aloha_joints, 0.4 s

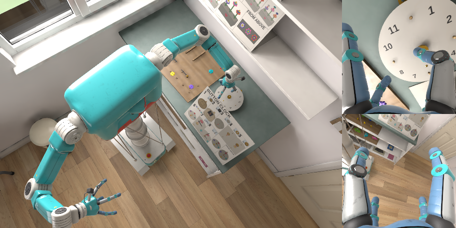R joints 14 64 19 117 -65 93 -113, 356 -339 1234, 18 73 -66, 91 -38 -18, 126, tips 0 -73 123, 72 0 123, 0 72 123, -72 0 123. L joints -9 71 -9 91 -113 71 13, 298 608 897, 4 5 -100, 98 17 5, 59, tips 0 42 122, 93 0 112, 0 -30 112, -96 0 109. Torso joints 594. Base. Camera 521 -137 2346, -22 22 -95, 68 73 1
[-0.158, 1.241, -0.161, 1.591, -1.971, 1.236, 0.219, 0.46, 0.000, 0.042, 0.122, 0.093, 0.000, 0.112, 0.000, -0.030, 0.112, -0.096, 0.000, 0.109, 0.239, 1.121, 0.338, 2.034, -1.142, 1.629, -1.976, 1.00, 0.000, -0.073, 0.123, 0.072, 0.000, 0.123, 0.000, 0.072, 0.123, -0.072, 0.000, 0.123, 0.594, 0.000, 0.000, 0.000]

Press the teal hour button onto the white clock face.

[-0.295, 1.206, -0.024, 1.656, -2.021, 1.244, 0.692, 0.31, 0.000, 0.026, 0.112, 0.096, 0.000, 0.108, 0.000, -0.025, 0.111, -0.096, 0.000, 0.109, 0.240, 1.122, 0.339, 2.034, -1.140, 1.630, -1.974, 1.00, 0.000, -0.073, 0.123, 0.072, 0.000, 0.123, 0.000, 0.072, 0.123, -0.072, 0.000, 0.123, 0.592, 0.000, 0.000, 0.000]
